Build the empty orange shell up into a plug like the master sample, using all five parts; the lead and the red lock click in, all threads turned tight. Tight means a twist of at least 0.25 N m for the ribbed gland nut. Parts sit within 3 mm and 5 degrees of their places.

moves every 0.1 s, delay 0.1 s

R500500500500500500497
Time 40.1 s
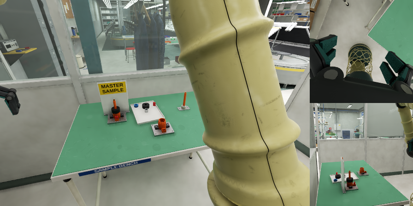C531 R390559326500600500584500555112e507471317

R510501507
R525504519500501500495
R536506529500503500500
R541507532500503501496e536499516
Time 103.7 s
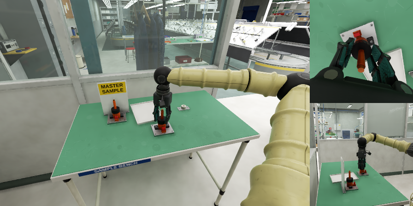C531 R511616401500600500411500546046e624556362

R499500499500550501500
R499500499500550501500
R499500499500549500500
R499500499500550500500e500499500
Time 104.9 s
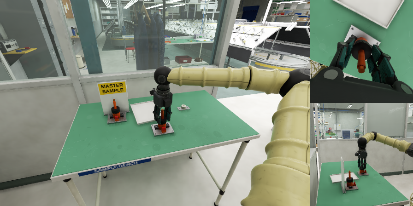C531 R511616401500600500593500537046e624552361

R499500500500550501500e501499499
R499500500500550501500
R499500500500549501500
R499500500500549501500e501499499
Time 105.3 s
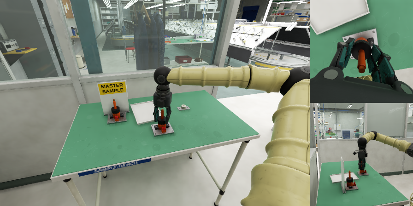C531 R511616401501600500593500462046e623550361

R499500500500550501500
R500500500500550501500
R500500500500550501500e501498498
R500500500500550500500
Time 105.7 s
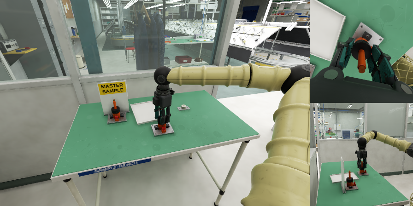C531 R511616401500600500541500409046e623548360

R500500500500546500500e500498499
R500500500500529500500
R500500499500510500500
hold
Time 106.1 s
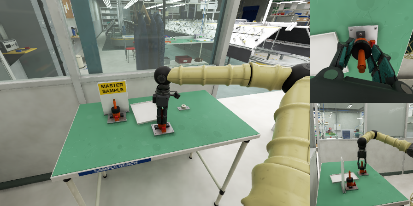C531 R511616401500600500488500401046e623547360

hold
hold
R499500500500500500514
hold
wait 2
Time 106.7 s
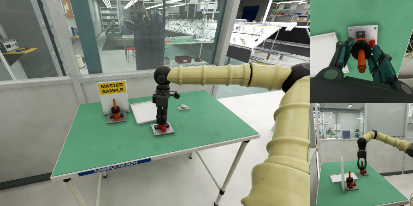C531 R510616401500600500488500401057e623547360

R500499499501496500500
R500499499501478500500
R499499499500459500500e499504502
R499500500500451500500
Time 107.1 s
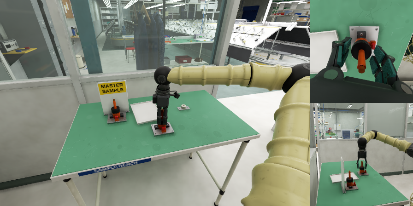C531 R511616401500600500502500400060e623547360

R500500500500449500500
R500500499500449499500e500505502
R499499499500449499500
R499500500500449500500
